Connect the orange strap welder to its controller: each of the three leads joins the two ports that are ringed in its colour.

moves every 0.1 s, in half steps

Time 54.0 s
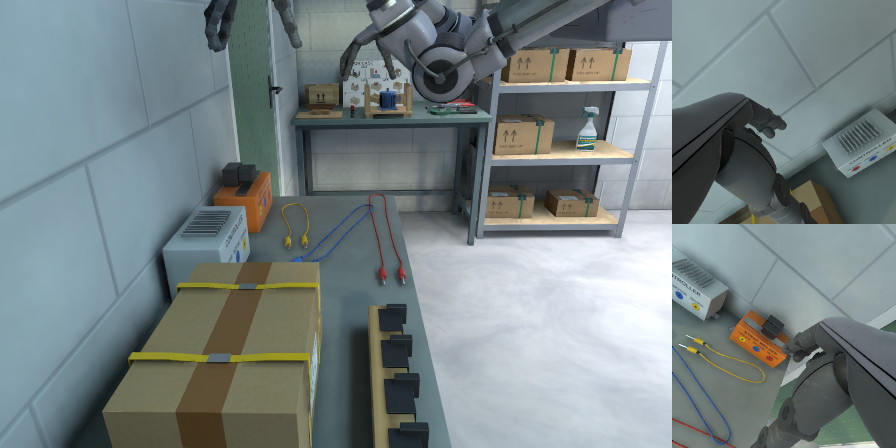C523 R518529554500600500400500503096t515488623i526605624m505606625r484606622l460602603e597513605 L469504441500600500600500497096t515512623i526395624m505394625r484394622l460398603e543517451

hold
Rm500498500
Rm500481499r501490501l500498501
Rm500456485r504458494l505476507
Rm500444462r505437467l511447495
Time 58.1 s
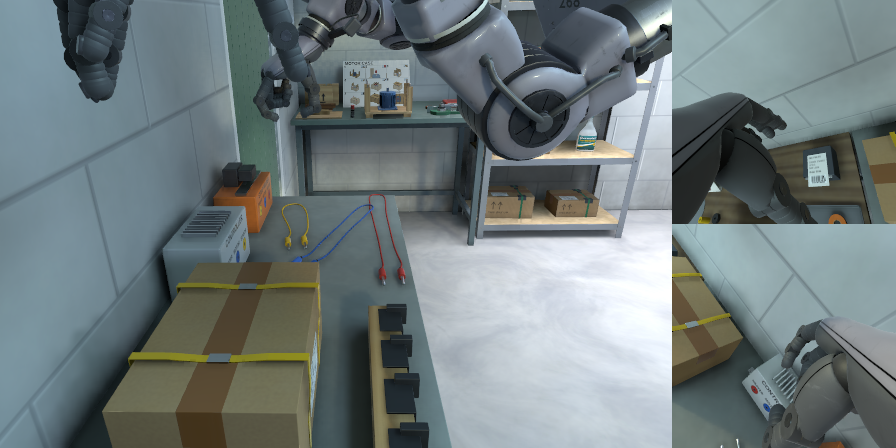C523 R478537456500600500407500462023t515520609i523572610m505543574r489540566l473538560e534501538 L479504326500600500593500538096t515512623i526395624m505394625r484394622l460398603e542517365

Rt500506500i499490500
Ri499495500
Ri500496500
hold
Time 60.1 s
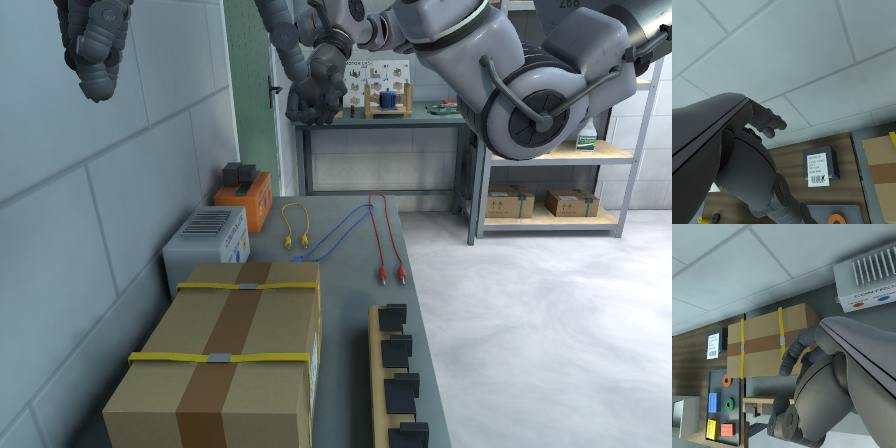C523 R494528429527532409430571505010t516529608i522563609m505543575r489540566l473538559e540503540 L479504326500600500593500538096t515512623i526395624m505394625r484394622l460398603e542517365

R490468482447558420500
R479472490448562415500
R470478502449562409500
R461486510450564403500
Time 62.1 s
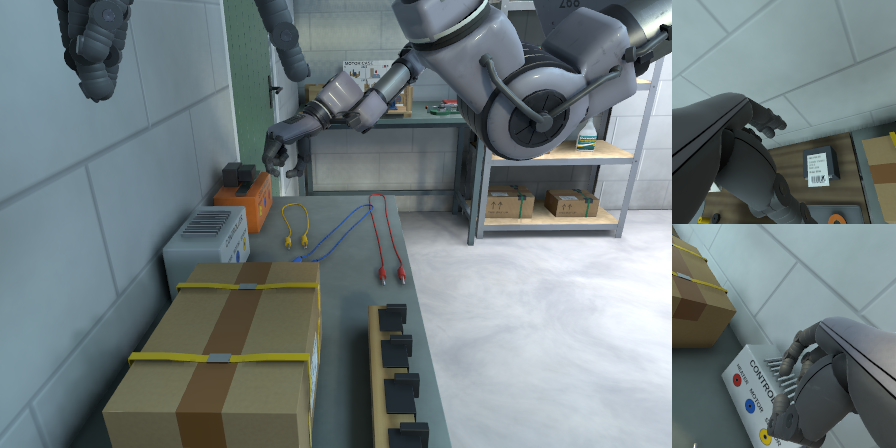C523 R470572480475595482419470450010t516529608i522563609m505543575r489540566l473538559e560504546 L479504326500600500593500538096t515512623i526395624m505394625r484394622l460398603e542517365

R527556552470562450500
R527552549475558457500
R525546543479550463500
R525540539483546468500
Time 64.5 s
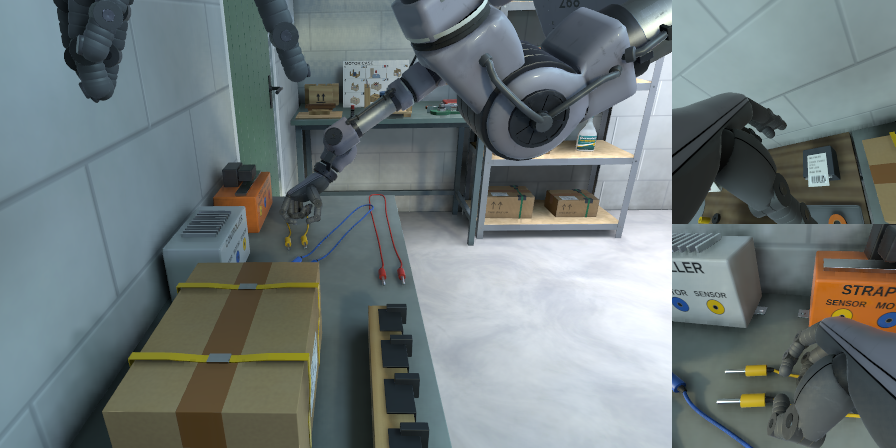C523 R475615518502582443402513517010t516529608i522563609m505543575r489540566l473538559e561521537 L479504326500600500593500538096t515512623i526395624m505394625r484394622l460398603e542517365

R500502503
hold
hold
hold
hold
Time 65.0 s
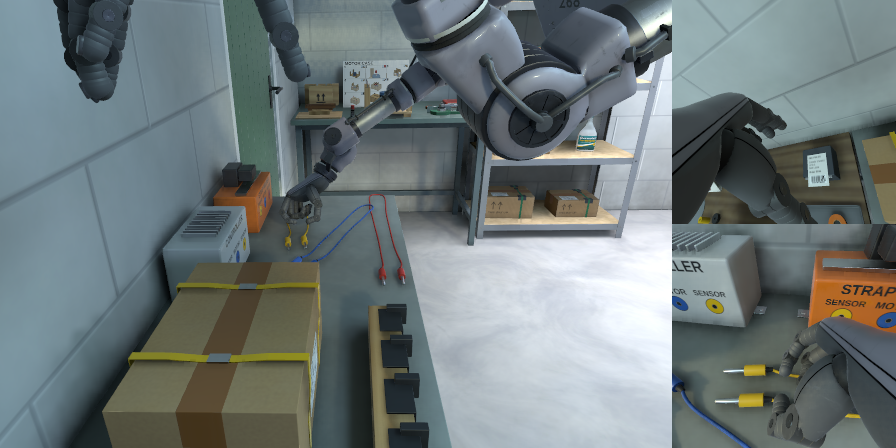C523 R475615518502583444402513516010t516529608i522563609m505543575r489540566l473538559e561521537 L479504326500600500593500538096t515512623i526395624m505394625r484394622l460398603e542517365

R501500502
hold
hold
hold
R503506491
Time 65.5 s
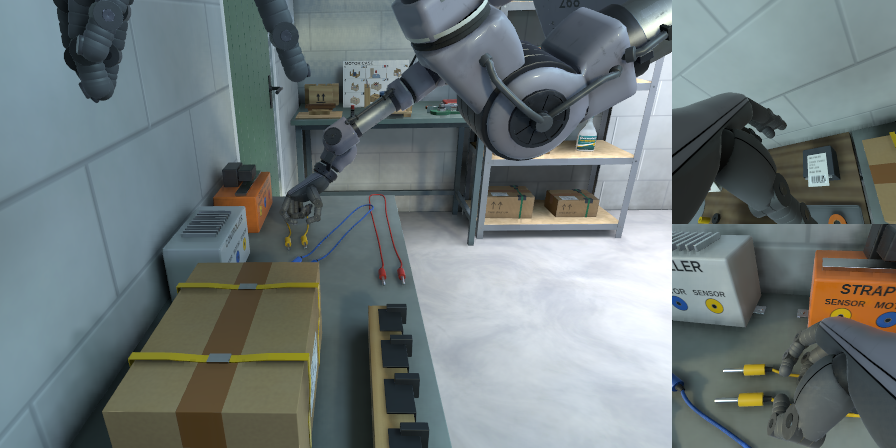C523 R475615519502583444402513516010t516529608i522563609m505543575r489540566l473538559e561521537 L479504326500600500593500538096t515512623i526395624m505394625r484394622l460398603e542517365

R505512479
R507520468
R507526468
R506528477
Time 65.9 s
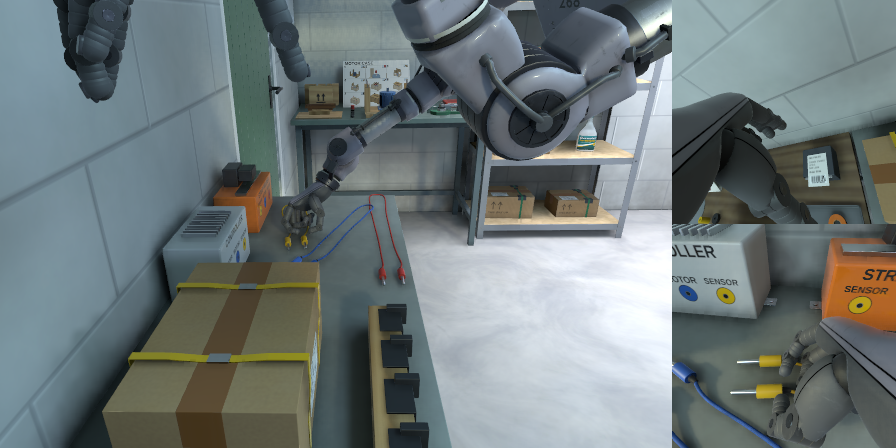C523 R476620512502582443402514516010t516529608i522563609m505543575r489540566l473538559e563526533 L479504326500600500593500538096t515512623i526395624m505394625r484394622l460398603e542517365

R504528488
R501522494
R499514498
R502510499r500501500l500500501
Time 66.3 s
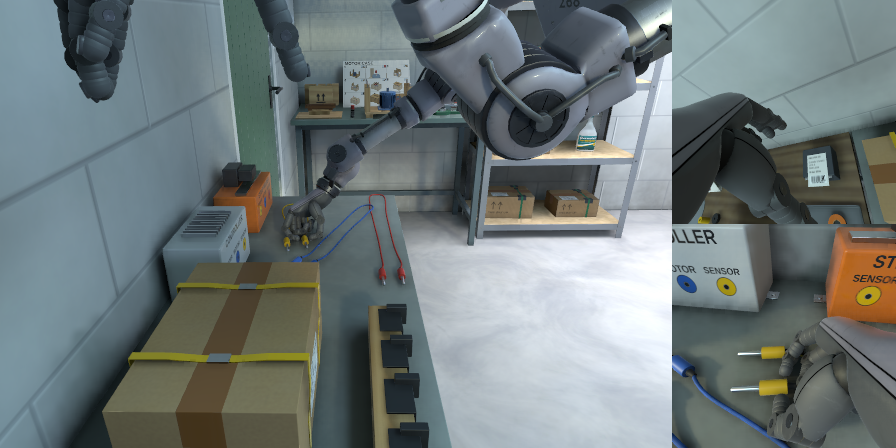C523 R476623511501583444402513517010t516529608i522563609m505543575r489539565l473537558e563530530 L479504326500600500593500538096t515512623i526395624m505394625r484394622l460398603e542517365

hold
hold
Rt500502500i500499500r500501502
R504508499495500496500t500505500i500495500
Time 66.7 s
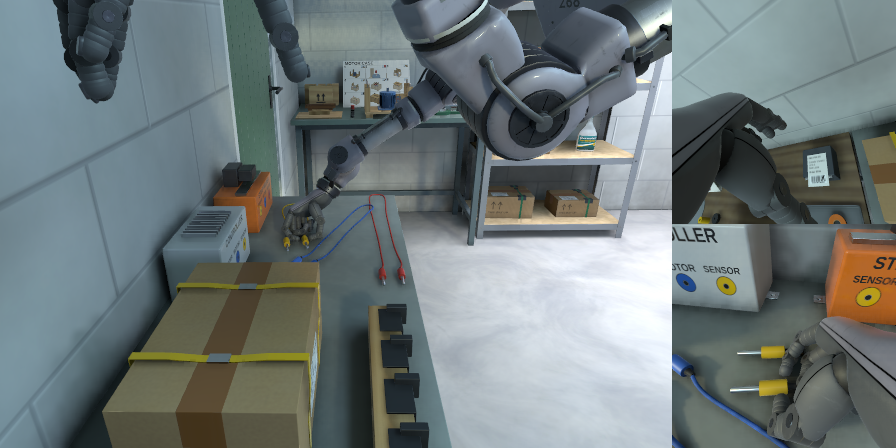C523 R476623511501584445402512517009t516530608i522563609m505543575r489539564l473537559e564530529 L479504326500600500593500538096t515512623i526395624m505394625r484394622l460398603e542517365

hold
Rt500504500i500495500
Rt500498500
Rt500506497i499493496m500500498r500501501l500501500
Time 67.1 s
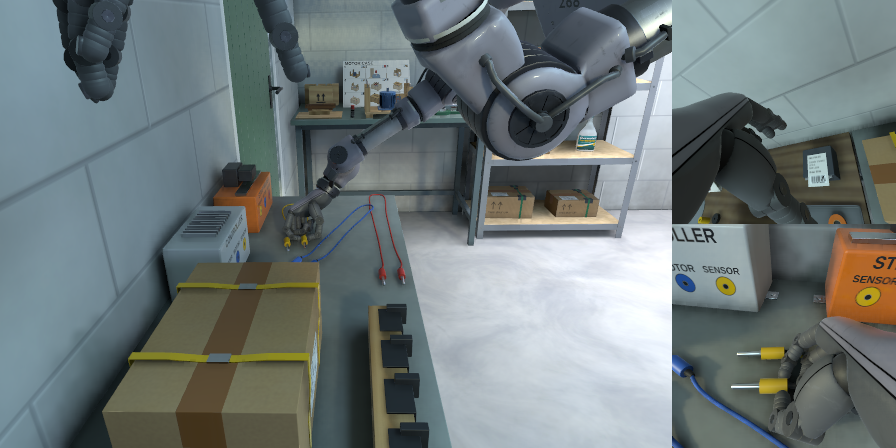C523 R476623512501584445402512517004t516532608i522559610m505543575r489539564l473537559e564530529 L479504326500600500593500538096t515512623i526395624m505394625r484394622l460398603e542517365

Rt502514493i499486491m500500497r500501499l500501498
Rt503521489i499482487m500500497r500500497l500500497
R506506498t503520490i498483489m500500497l500500498
R506498498m500500497r500500497l500500498
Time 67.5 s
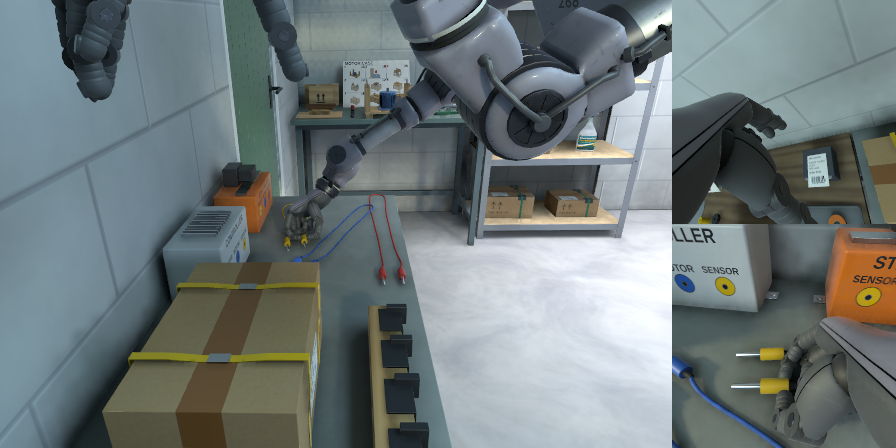C523 R476623512501583445402513517001t514534607i522556608m505544571r489539562l473537556e563530529 L479504326500600500593500538096t515512623i526395624m505394625r484394622l460398603e542517365

R509488499m500500497l500500498
R506478501496504498500m500500497r500501497l500500498
R501470504499510498500t505515493i499486493m500500497r500501497l500501498
R499474506498518497500t504511496i499490496m500500497l500501498
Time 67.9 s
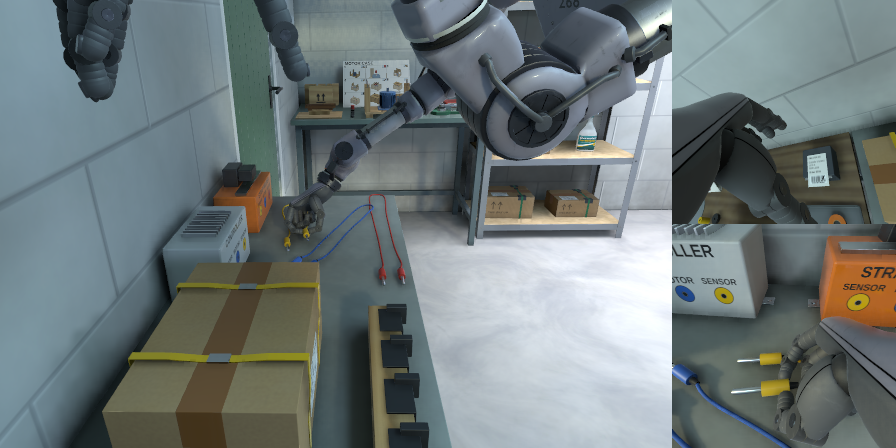C523 R477618512500583444404515522001t513534608i522556609m505544567r489540558l473538554e565527533 L479504326500600500593500538096t515512623i526395624m505394625r484394622l460398603e542517365

R501480504498526497500t504509497i499492497m500500497r500501498l500501498
R502480506498534497500t504509496i499492496m500500497r500501499l500501498
R503480508497536495500t504510495i499491495r500501499
R501480512497538495500t504513494i499489493m500501498r500502499l500501499
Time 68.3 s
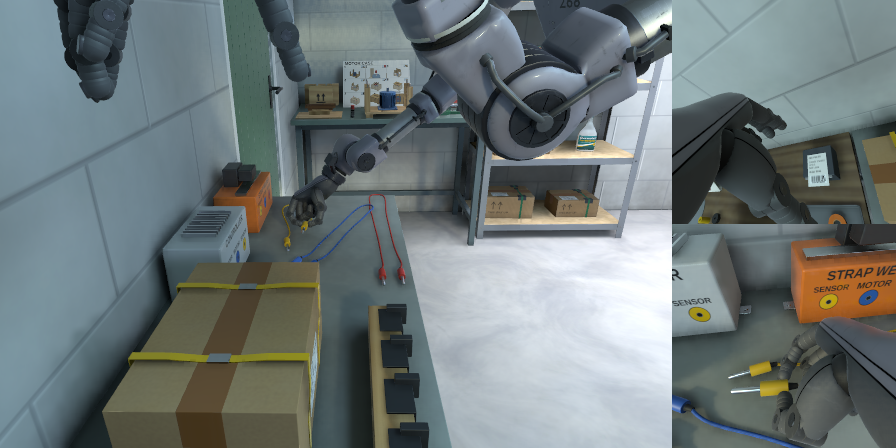C523 R477614514489582444412519544001t513533608i522556609m505544564r488541556l472539551e572526534 L479504326500600500593500538096t515512623i526395624m505394625r484394622l460398603e542517365

R499482516498538497500t504515493i499487492l500501499
R501486519498538497500t504517491i499486490m500501499
R502488520498538497500t505519490i499484490
R499490520497538495500t505516491i499486491
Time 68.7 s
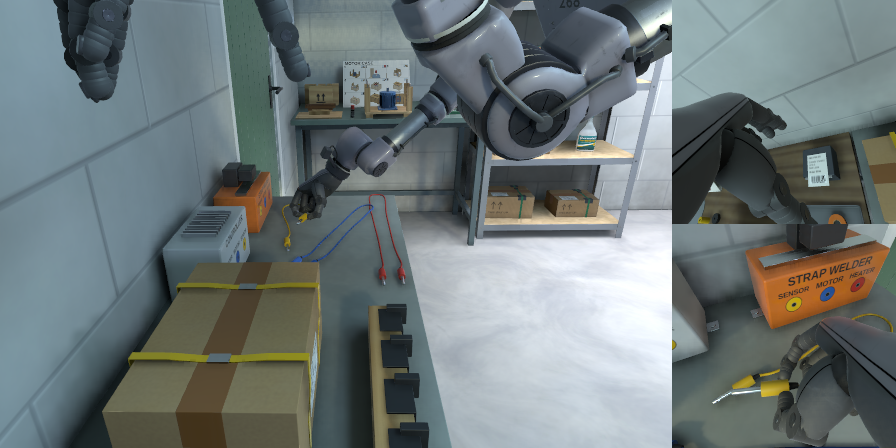C523 R477611518476582448429522567001t513534608i522556609m505545563r488543556l472540551e576525534 L479504326500600500593500538096t515512623i526395624m505394625r484394622l460398603e542517365

R498492521498538494500t504512494i499490494
R499494523499538496500t504509496i499492496
R499496523499538496500
R500498522497536495500
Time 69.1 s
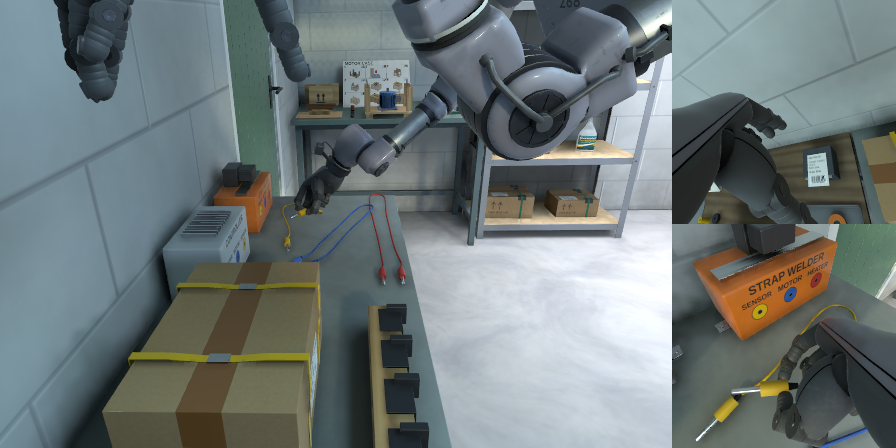C523 R476610524465582455452525584002t513533608i522556609m505545563r488543556l472540551e576525535 L479504326500600500593500538096t515512623i526395624m505394625r484394622l460398603e542517365

R498498521497536495500
R496498522498538494500
R495500521498536494500
R495502521499536496500
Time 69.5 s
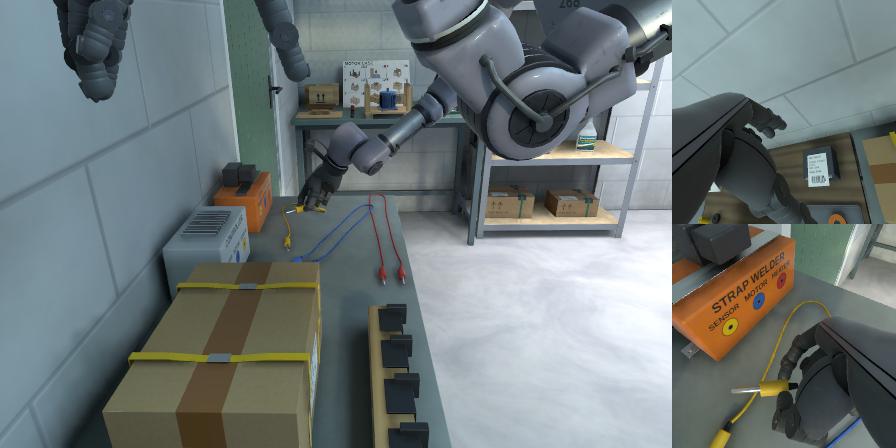C523 R475609529457583464478529593002t513533608i522556609m505545563r488543556l472540551e575527533 L479504326500600500593500538096t515512623i526395624m505394625r484394622l460398603e542517365

R492502520499538496500
R490504517498538494500
R487504516498536494500t503511495i499491495
R486504515498536494500
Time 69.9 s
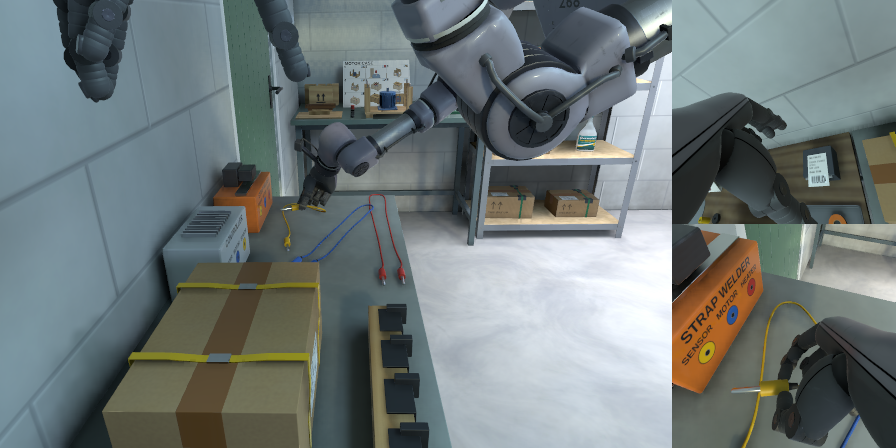C523 R472610533452584476506530595002t513533608i522556609m505545563r488543556l472540551e571531529 L479504326500600500593500538096t515512623i526395624m505394625r484394622l460398603e542517365

R485506513500538493500t503510496i499492496
R481506508501534494500
R480508507499532496500
R483508504499528496500t503510495
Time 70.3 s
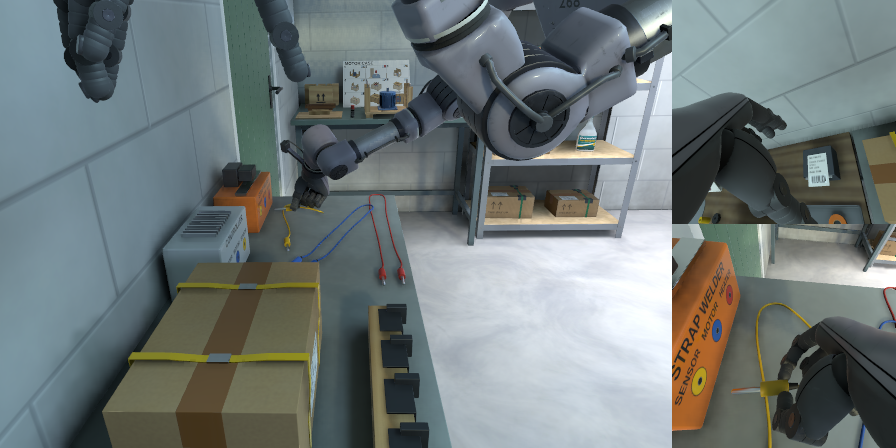C523 R469611535451586487528530591002t513533609i522556609m505545563r488543556l472540551e563538522 L479504326500600500593500538096t515512623i526395624m505394625r484394622l460398603e542517365

R484506501499520496500
R482508503499512498500
R480508502
R488506501
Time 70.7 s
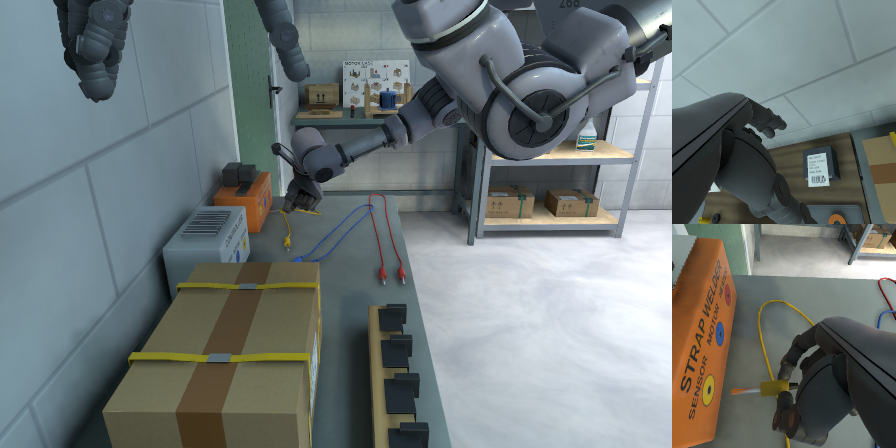C523 R464613536451587491538531587002t513533608i522556609m505545563r488543556l472540551e557541516 L479504326500600500593500538096t515512623i526395624m505394625r484394622l460398603e542517365

hold
hold
R500500500
R497500500
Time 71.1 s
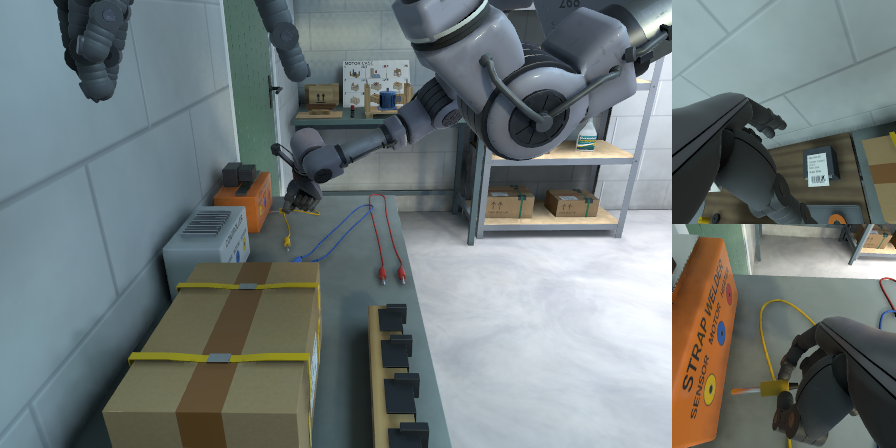C523 R464614536451587491538530587002t513533608i522556609m505545563r488543556l472540551e557541515 L479504326500600500593500538096t515512623i526395624m505394625r484394622l460398603e542517365

R493500500501502502500
R488500501502504506500
R483500500501506509500
R483502500500506507500
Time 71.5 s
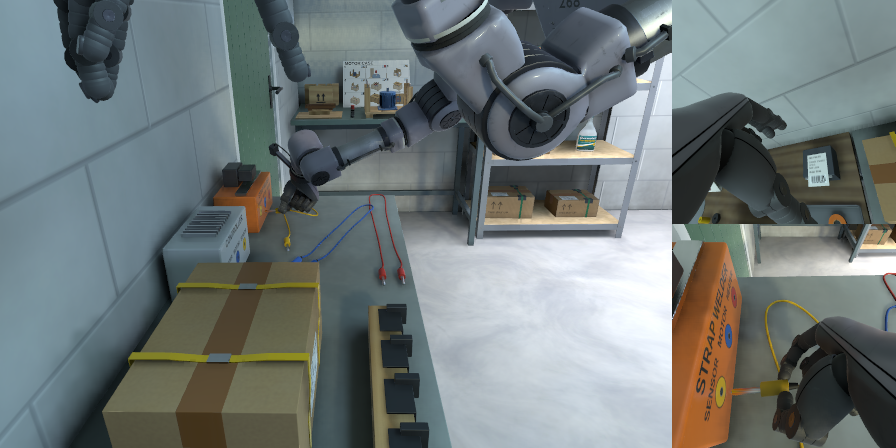C523 R462614536448585493539531587002t513533608i522556609m505545563r488543556l472540551e556542514 L479504326500600500593500538096t515512623i526395624m505394625r484394622l460398603e542517365

R481500501
R481500501
R481498501
R483500500
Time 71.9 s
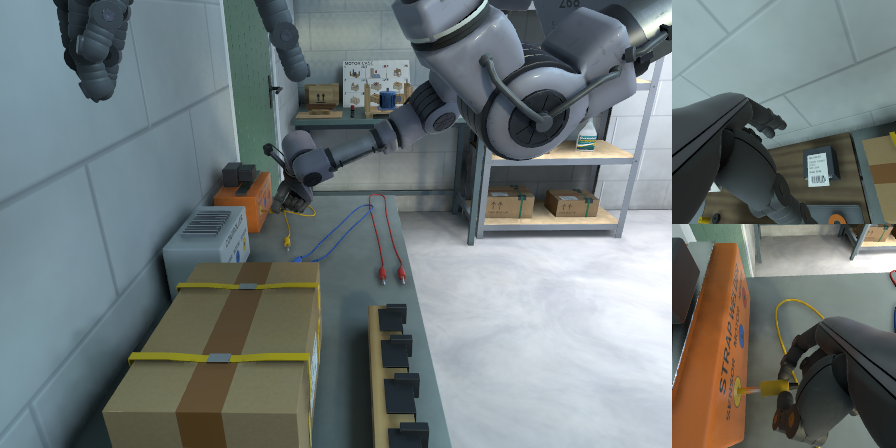C523 R457613536446584494540532586002t513533608i522556609m505545563r488543556l472540551e552542511 L479504326500600500593500538096t515512623i526395624m505394625r484394622l460398603e542517365

R482498498501502502500
R482496498
R481496497t504510495i499491495
R482498498t504512494i499489494
